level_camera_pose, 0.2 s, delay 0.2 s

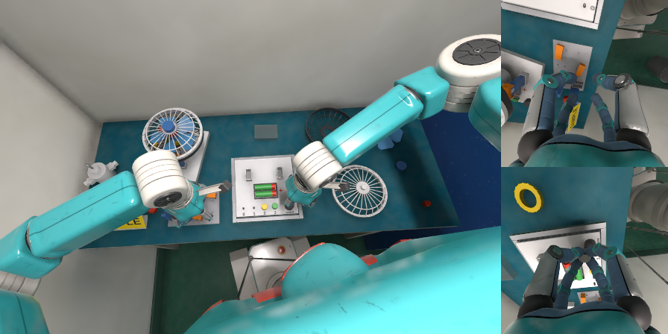R 115 608 160, 0 100 -1, -76 0 -65, 10, tips 0 -11 121, 11 0 122, 0 12 122, -12 0 122. L -143 543 114, 0 100 0, 85 0 -52, 35, tips 0 24 123, 24 0 124, 0 -24 123, -24 0 124. Base. Camera 694, -2 93 38, 100 2 0
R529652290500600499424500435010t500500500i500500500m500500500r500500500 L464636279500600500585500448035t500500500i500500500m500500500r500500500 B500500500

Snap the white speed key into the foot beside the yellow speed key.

R503655286500600499433499426000t500526479i463500464m500462464r538500463 Lt500500501
